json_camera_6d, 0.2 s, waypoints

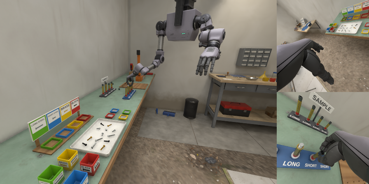R -90 -80 1441, -1 95 31, -85 -17 49, 22, tips 15 28 124, 22 65 125, 5 65 125, -12 42 58, -28 39 52. L 363 -115 739, -2 95 31, 66 -22 72, 96, tips 15 12 123, 26 -105 124, 5 -106 125, -16 -106 122, -40 -102 103. Base. Camera 464, 2 -95 -31
{"right": {"position": [-0.090, -0.080, 1.441], "rotation": [-0.524, 0.261, -0.811, -0.852, -0.173, 0.494], "gripper": 0.022, "thumb": [0.015, 0.028, 0.124], "index": [0.022, 0.065, 0.125], "middle": [0.005, 0.065, 0.125], "ring": [-0.012, 0.042, 0.058], "little": [-0.028, 0.039, 0.052]}, "left": {"position": [0.363, -0.115, 0.739], "rotation": [-0.747, -0.222, 0.626, 0.664, -0.217, 0.716], "gripper": 0.096, "thumb": [0.015, 0.012, 0.123], "index": [0.026, -0.105, 0.124], "middle": [0.005, -0.106, 0.125], "ring": [-0.016, -0.106, 0.122], "little": [-0.040, -0.102, 0.103]}, "base": [0.000, 0.000, 0.000]}

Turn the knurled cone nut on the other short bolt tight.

{"right": {"position": [-0.090, -0.080, 1.441], "rotation": [-0.068, 0.305, -0.950, -0.998, -0.037, 0.059], "gripper": 0.023, "thumb": [0.015, 0.028, 0.125], "index": [0.022, 0.066, 0.125], "middle": [0.005, 0.066, 0.125], "ring": [-0.012, 0.041, 0.063], "little": [-0.027, 0.038, 0.058]}, "left": {"position": [0.363, -0.115, 0.739], "rotation": [-0.748, -0.221, 0.626, 0.664, -0.216, 0.716], "gripper": 0.096, "thumb": [0.015, 0.012, 0.123], "index": [0.026, -0.105, 0.124], "middle": [0.005, -0.106, 0.125], "ring": [-0.016, -0.106, 0.122], "little": [-0.040, -0.102, 0.103]}, "base": [0.000, 0.000, 0.000]}
